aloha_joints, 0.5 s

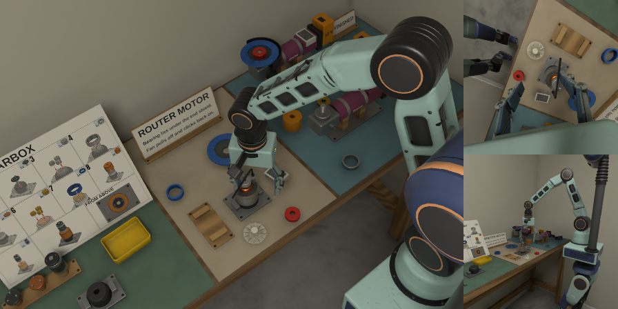R joints 1 20 22 117 -11 45 -102, 429 126 127, 1 -1 -100, 76 64 0, 88. Torso joints 429. Base. Camera -111 485 1118, 53 -30 -80, -59 -80 -10
[0.019, 0.345, 0.386, 2.038, -0.197, 0.788, -1.786, 0.63, 0.429, 0.000, 0.000, 0.000]

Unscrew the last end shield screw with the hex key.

[0.130, 0.200, 0.336, 2.235, -0.109, 0.723, -1.754, 0.63, 0.429, 0.000, 0.000, 0.000]
